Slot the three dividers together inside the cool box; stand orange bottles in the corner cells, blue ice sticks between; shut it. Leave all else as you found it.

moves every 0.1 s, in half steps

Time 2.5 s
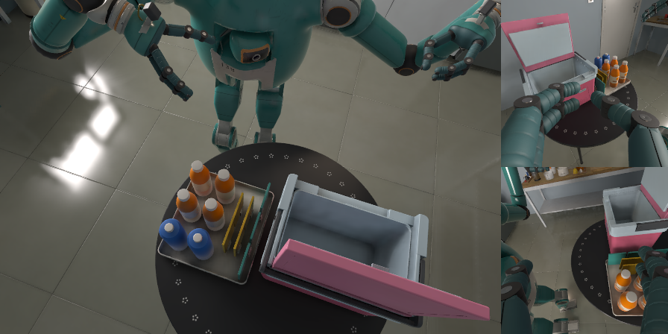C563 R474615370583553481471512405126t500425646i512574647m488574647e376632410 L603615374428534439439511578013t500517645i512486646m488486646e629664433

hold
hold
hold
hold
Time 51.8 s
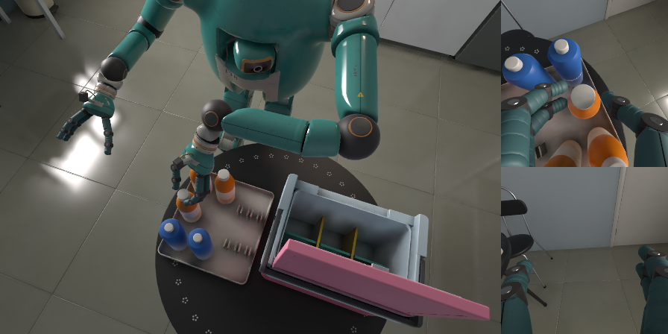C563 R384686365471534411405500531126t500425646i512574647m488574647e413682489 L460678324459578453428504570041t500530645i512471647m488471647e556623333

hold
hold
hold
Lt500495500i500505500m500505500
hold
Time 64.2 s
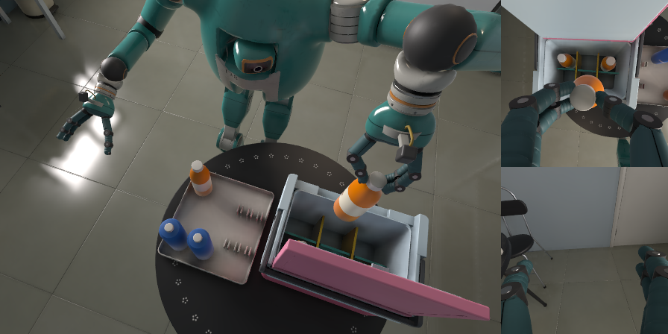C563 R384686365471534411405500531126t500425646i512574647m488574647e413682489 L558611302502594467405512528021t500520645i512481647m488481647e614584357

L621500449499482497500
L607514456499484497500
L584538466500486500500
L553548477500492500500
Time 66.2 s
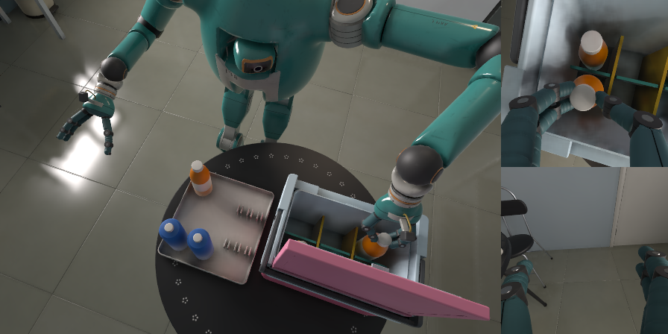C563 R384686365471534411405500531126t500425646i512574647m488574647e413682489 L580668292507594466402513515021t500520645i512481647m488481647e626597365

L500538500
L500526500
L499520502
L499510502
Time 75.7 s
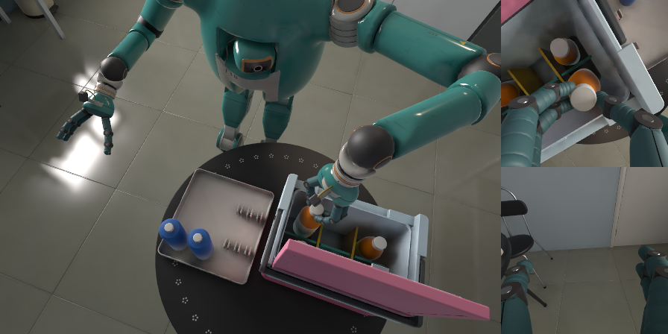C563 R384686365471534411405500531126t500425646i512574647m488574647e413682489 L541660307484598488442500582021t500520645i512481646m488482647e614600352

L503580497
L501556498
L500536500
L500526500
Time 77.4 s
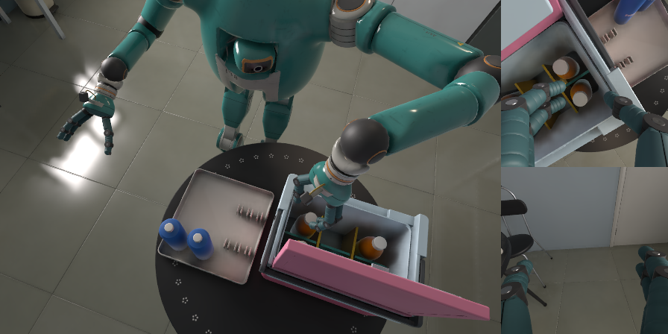C563 R384686365471534411405500531126t500425646i512574647m488574647e413682489 L532649303479596483443502582054t500536646i512466647m488465647e609599348

L372476494487498510500
L363496495486500512500
L365500496485500511500
L370514495486500512500t500501500m500499500e409512464
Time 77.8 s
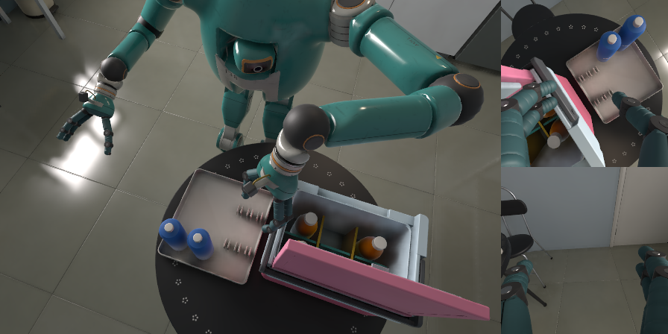C563 R384686365471534411405500531126t500425646i512574647m488574647e413682489 L502646302472592474442505581069t500543645i512458647m488458646e590601338

L378532490486500512500e410516471
L396556485489500511500e421534476
L414580482492500508500e432548482
L437588480493500506500
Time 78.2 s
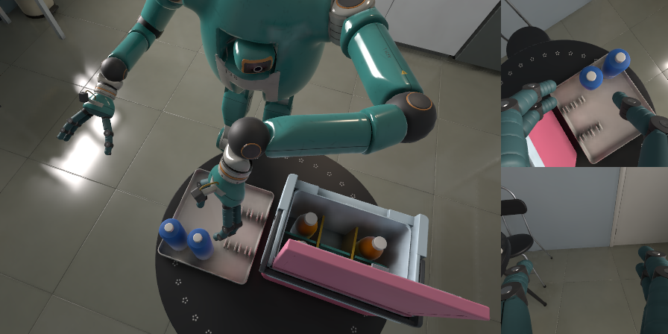C563 R384687365471535411405500531126t500425646i512574647m488574647e413682489 L479658300466588468441507581069t500544645i512457647m488457646e572608333

L455584479493500506500
L474574485
L485548489497500503500
L492522494
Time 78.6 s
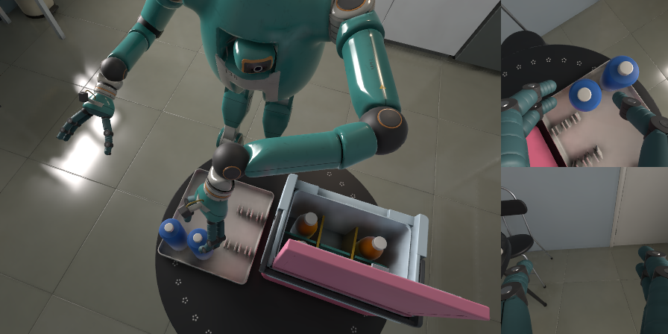C563 R384686365471534411405500531126t500425646i512574647m488574647e413682489 L471672296463586465441508580070t500544645i512457647m488457646e565617332

hold
hold
hold
L502516501
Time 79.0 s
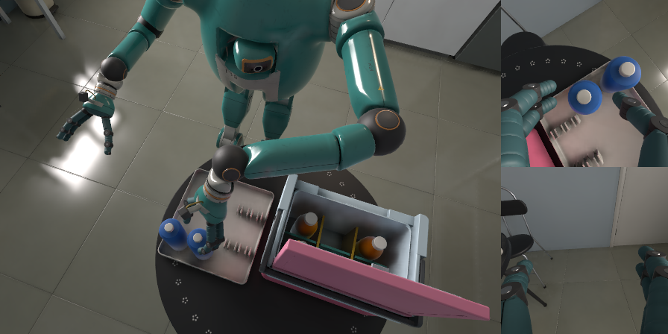C563 R384686365471534411405500531126t500425646i512574647m488574647e413682489 L471673296463586464441508580070t500544645i512457647m488457646e565617332

L502532501
L500542500
L501542498
L501538498
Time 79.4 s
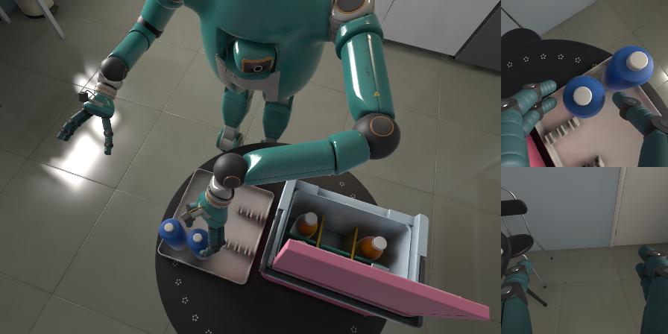C563 R384686365471534411405500531126t500425646i512574647m488574647e413682489 L471682296463586464441508580070t500544645i512457647m488457646e565622332

L500530500
L500520500
L500506500
hold
hold
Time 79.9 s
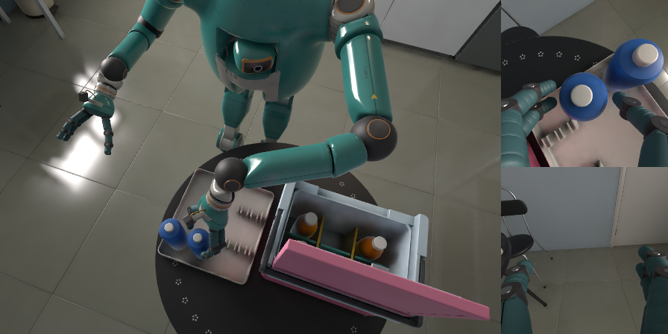C563 R384686365471534411405500531126t500425646i512574647m488574647e413682489 L471686296463586464441508580070t500544645i512457647m488457646e565624333

Lt500495500i500505500m500505500
hold
Lt500495500i500505500m500505500
Lt500495500i500505500m500505500
Lt500495500i500505500m500505500
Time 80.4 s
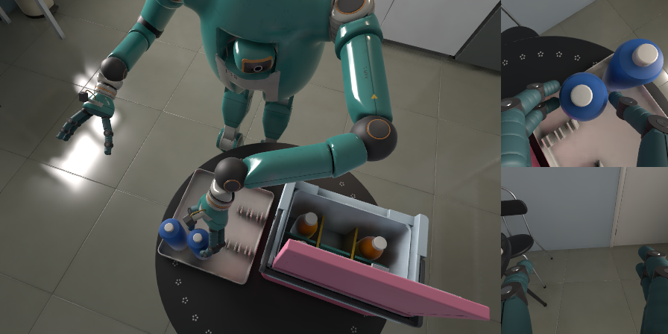C563 R384686365471534411405500531126t500425646i512574647m488574647e413682489 L471686296463586464441508580058t500538646i512463647m488463647e565624333

Lt500495500i500505500m500505500
Lt500495500i500500499m500505500
Lt500496499i500503499m500503499
Lt500488497i500510498m500509498
Lt500480495i500517497m500515497
L500490500t500478494i500518497m500517497
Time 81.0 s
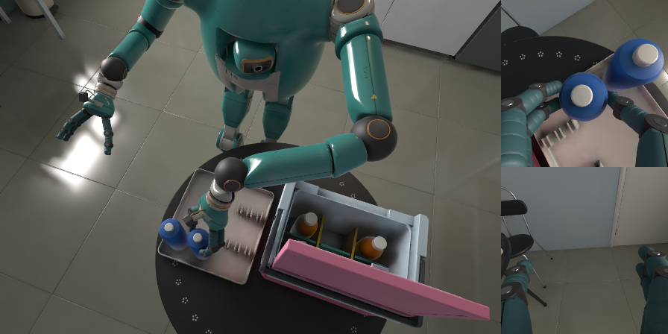C563 R384686365471534411405500531126t500425646i512574647m488574647e413682489 L471686296463586464441508580051t500534645i512466646m488466646e565624333

L500470500t500477494i500519496m500518496
L500442500
L504416502
L512400507500498500500
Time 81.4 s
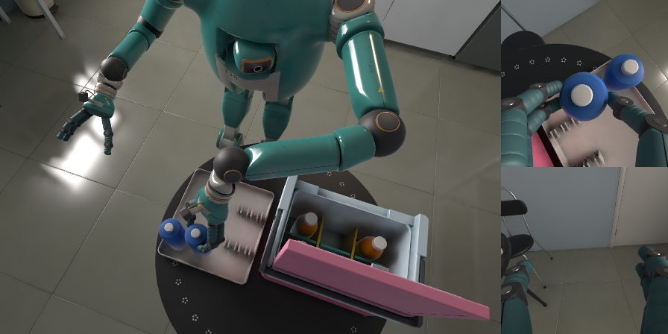C563 R384686365471534411405500531126t500425646i512574647m488574647e413682489 L471672296463586464441508580051t500534645i512466646m488467646e566618332

L522390514500494500500
L534386516500492500500
L541382521500490500500
L546380524501490498500
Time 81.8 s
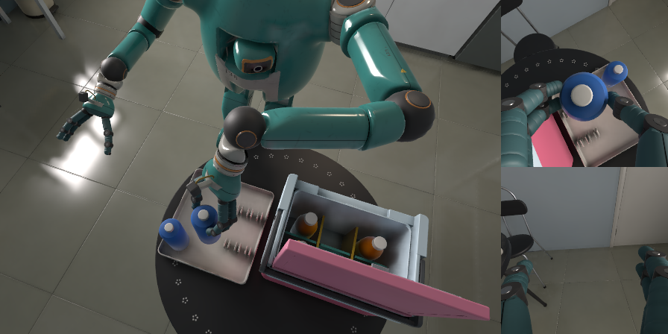C563 R384686365471534411405500531126t500425646i512574647m488574647e413682489 L479647300466586462436508576051t500534645i512466646m488467646e572605333

L551382523503490499500e534430516
L560390518502488501500
L574398509500486500500
L591414495500482500500
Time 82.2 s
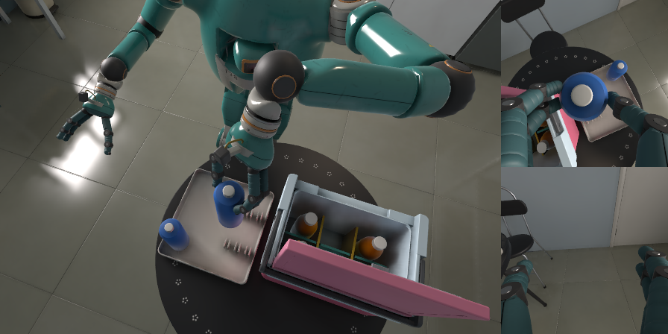C563 R384686365471534411405500531126t500425646i512574647m488574647e413682489 L494623303469586459429508570051t500534645i512466646m488467646e582592337

L605440483500480500500
L614464472501480498500
L619484463501480498500
L619498459500480500500
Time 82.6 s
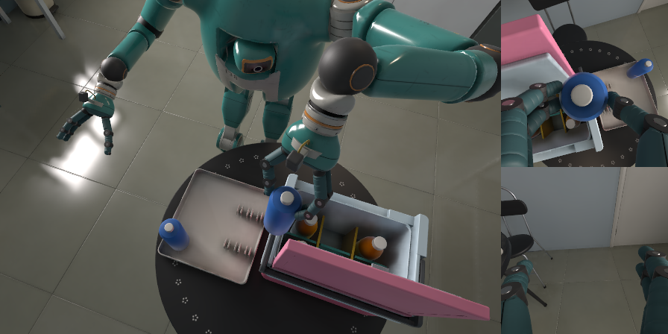C563 R384686365471534411405500531126t500425646i512574647m488574647e413682489 L520617296476586455419508558051t500534645i512466646m488467646e599590345

L617500458500480500500e567502541
L618502456501480498500e560500543
L618502456501480498500e554502542
L603516461500482500500
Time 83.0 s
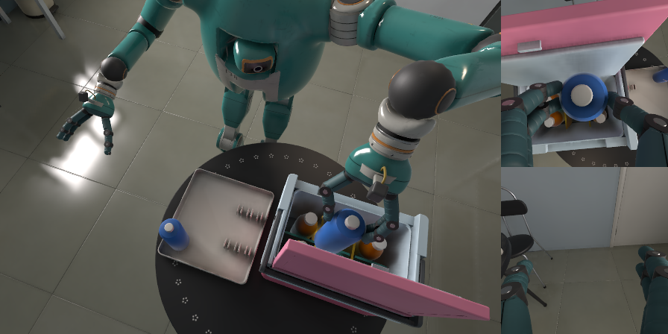C563 R384686365471534411405500531126t500425646i512574647m488574647e413682489 L546618286483586452411508545051t500534645i512466646m488467646e612590354

L577540465500486500500
L546550474
L518542484
L502526494500498500500
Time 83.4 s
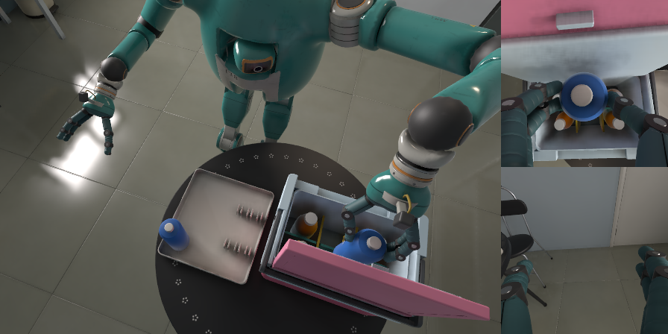C563 R384686365471534411405500531126t500425646i512574647m488574647e413682489 L554628280485586452409507541050t500534645i512466646m488467646e617593357

L498510499
hold
hold
L500518500498500499500
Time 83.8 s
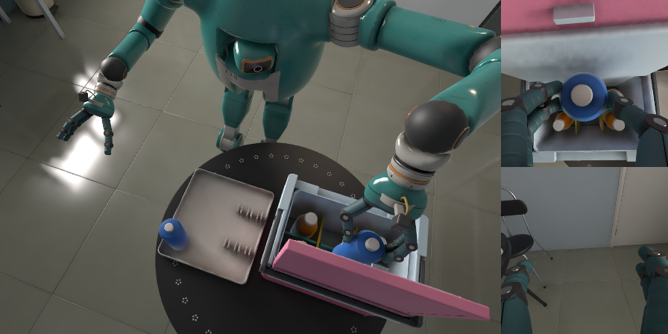C563 R384686365471534411405500531126t500425646i512574647m488574647e413682489 L554629280486586452409507540051t500534645i512466646m488467646e617594357

L500540500
L502568501
L501586503497500501500
L501598503
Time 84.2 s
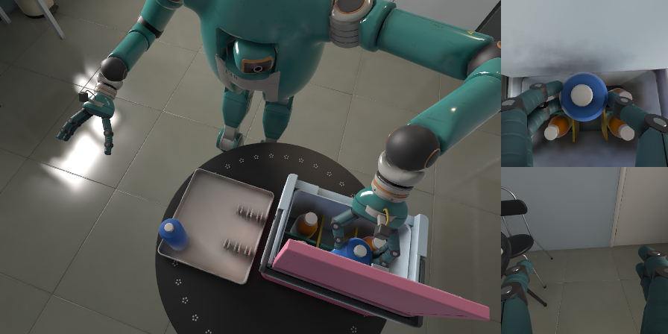C563 R384686365471534411405500531126t500425646i512574647m488574647e413682489 L554646280486586450409508540050t500534645i512466646m488467646e619598357

L503598503497502501500
L501598503e502522496
L501592503498500499500e497520492
L501584503
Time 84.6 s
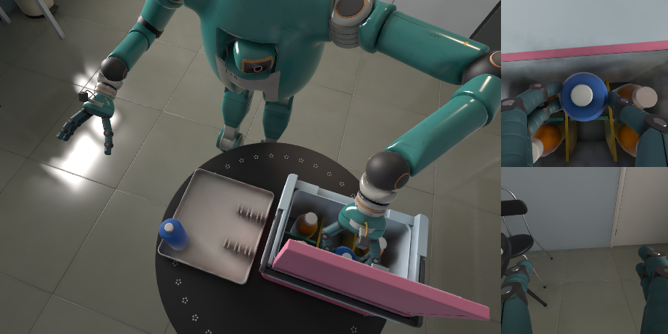C563 R384686365471534411405500531126t500425646i512574647m488574647e413682489 L555667281486585450409509540050t500534645i512466646m488467646e620603357

L500578504
L501554503
L501540503
L499526502
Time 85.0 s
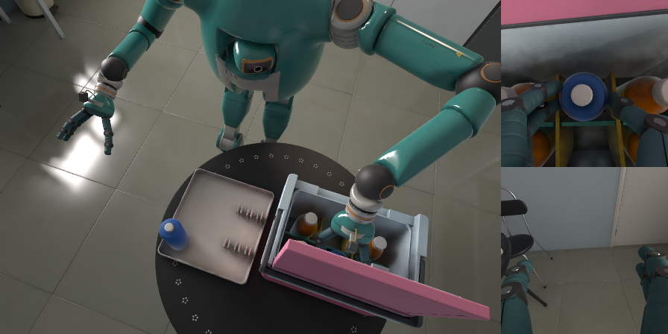C563 R384686365471534411405500531126t500425646i512574647m488574647e413682489 L555679281485585450409508541050t500534645i512466646m488467646e619608355

L500520500
L500510500
hold
hold
hold
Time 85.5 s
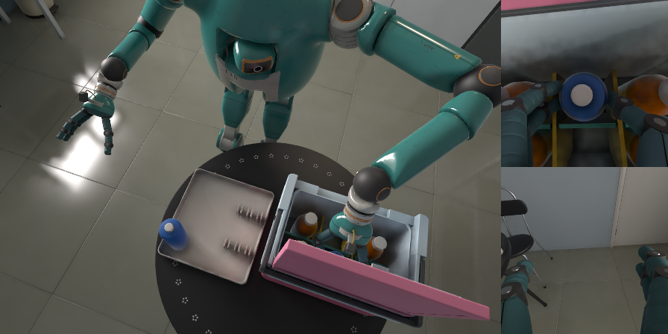C563 R384686365471534411405500531126t500425646i512574647m488574647e413682489 L555681281486585449409508540050t500534645i512466646m488467646e619609355

L500502500500502500500t500488498i500509499m500509499
L500498500500504500500t500500501i500501500m500501500
L502484501t500502500i500499500m500499500
L501466503500502500500t500502500i500497500m500497500
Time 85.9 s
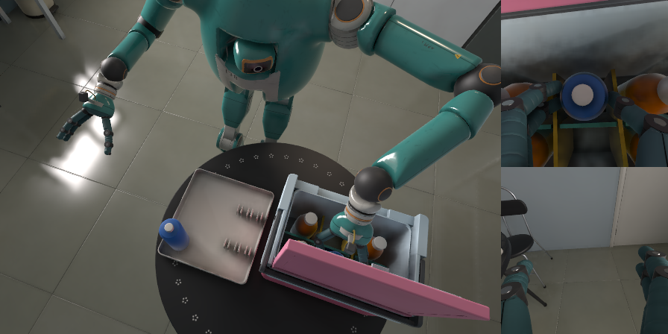C563 R384686365471534411405500531126t500425646i512574647m488574647e413682489 L555680281485585450410508542053t500536646i512465647m488466647e619609355

L498436510502502501500t500503499i500496500m500496500
L493412521504502500500t500508500i500492500m500492500
L486394529505504498500t500507500i500494500
L474386537506504496500
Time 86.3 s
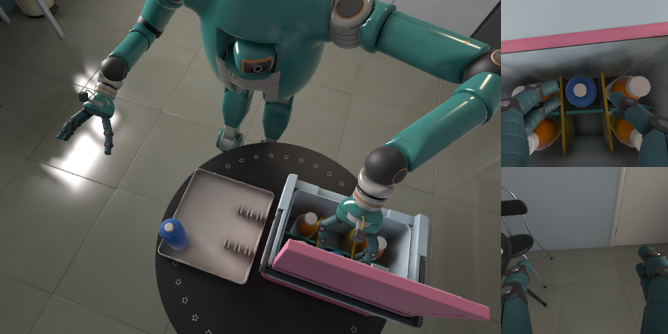C563 R384686365471534411405500531126t500425646i512574647m488574647e413682489 L553662285484586452411508544066t500542646i512459647m488459647e621602358

L442404536508506497500e478468484
L408432533510510496500
L384464528510512496500
L372486522510512496500
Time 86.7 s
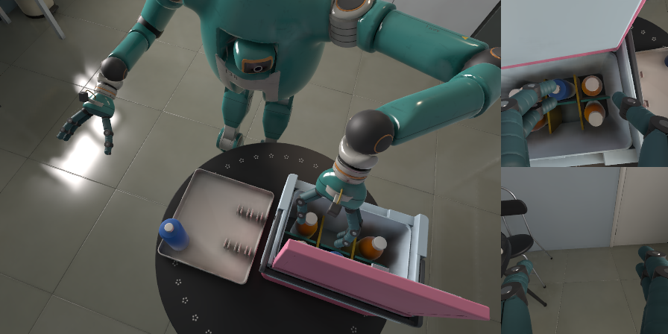C563 R384686365471534411405500531126t500425646i512574647m488574647e413682489 L535646293484590459414508551069t500544646i512458647m488457647e612598350

L368496521510512496500
L368498521510512496500
L369498519510512496500e388500451
L370502520510512498500e384496462
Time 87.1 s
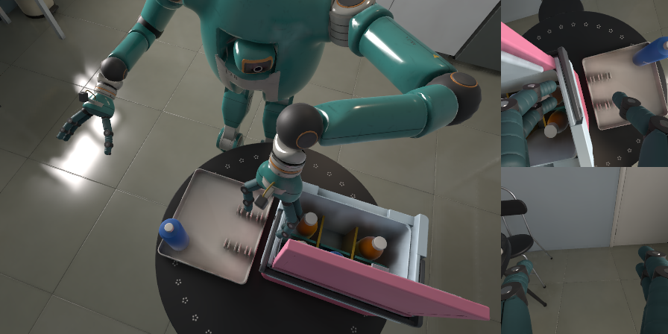C563 R384686365471534411405500531126t500425646i512574647m488574647e413682489 L506646298484593468419506559069t500544646i512458647m488457647e588599337

L374512517510512498500
L382524513508510497500
L388540509507510499500
L396550506504508500500
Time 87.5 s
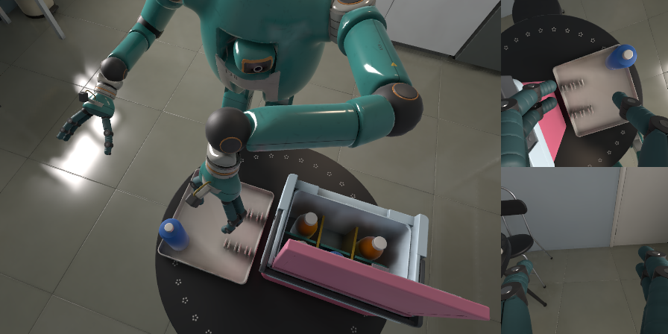C563 R384686365471534411405500531126t500425646i512574647m488574647e413682489 L480651302484596476425504566069t500544646i512458647m488457647e562602333

L405562504503506499500
L415568501503504499500
L422568500502504501500
L431562499502504501500
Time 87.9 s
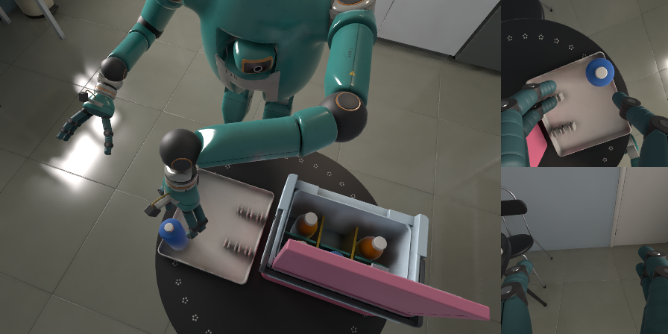C563 R384686365471534411405500531126t500425646i512574647m488574647e413682489 L460665303484596479427503569069t500544646i512458647m488457647e542610335

L448546500
L465532501500502500500
L485516500
L496504498500500500500
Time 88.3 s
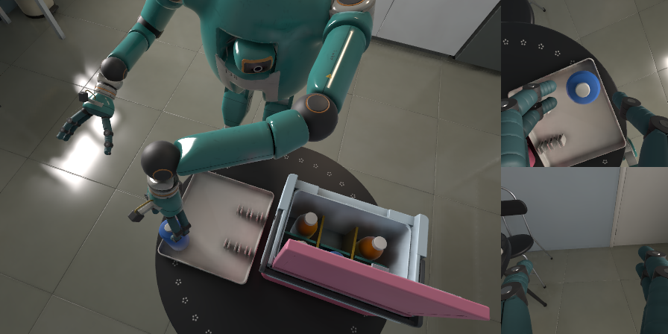C563 R384686365471534411405500531126t500425646i512574647m488574647e413682489 L452673303484597480428502570069t500544646i512458647m488457647e532614338

hold
hold
L500516500
L500532500
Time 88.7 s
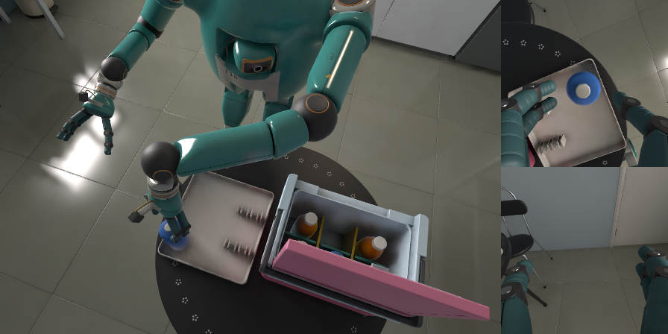C563 R384686365471534411405500531126t500425646i512574647m488574647e413682489 L452674302484597480428502570069t500544646i512458647m488457647e532615338

L498542499
L499540497
L501538498
L499532497
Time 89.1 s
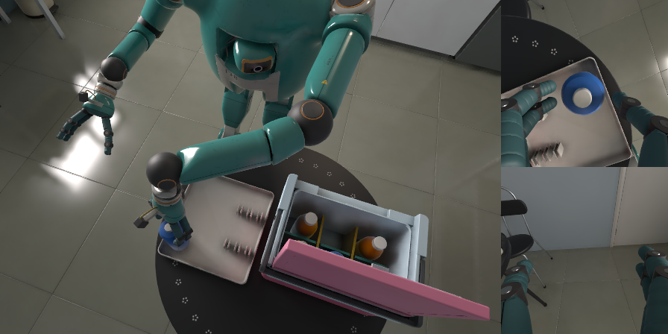C563 R384686365471534411405500531126t500425646i512574647m488574647e413682489 L452683302484597480428502569069t500544646i512458647m488457647e531620338

L500520500
hold
hold
Lt500496500i500504500m500504500
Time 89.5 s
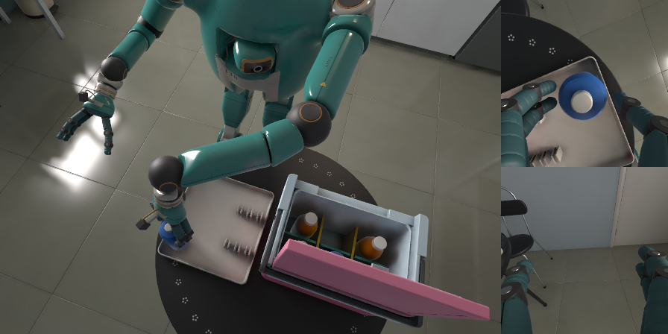C563 R384686365471534411405500531126t500425646i512574647m488574647e413682489 L452685302484597480428502569069t500544646i512458647m488457647e531621339

Lt500495500i500505500m500505500
Lt500495500i500505500m500505500
Lt500495500i500505500m500505500
Lt500495500i500505500m500505500
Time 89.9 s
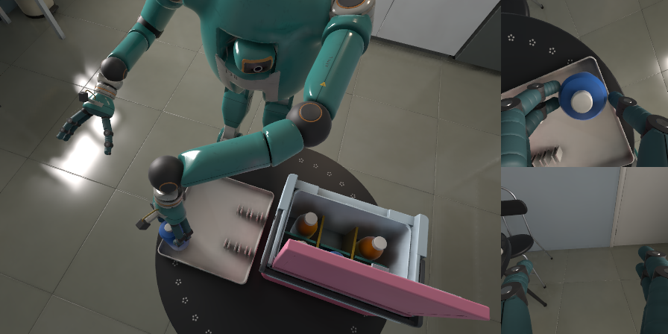C563 R384686365471534411405500531126t500425646i512574647m488574647e413682489 L452685302484597480428502569057t500538646i512463647m488463647e531621339

Lt500495500i500505500m500505500
Lt500495500i500500499m500505500
Lt500499500i500501500m500501500
Lt500491498i500508499m500506499
Lt500483496i500515498m500513498
L498496499t500478494i500518496m500518496
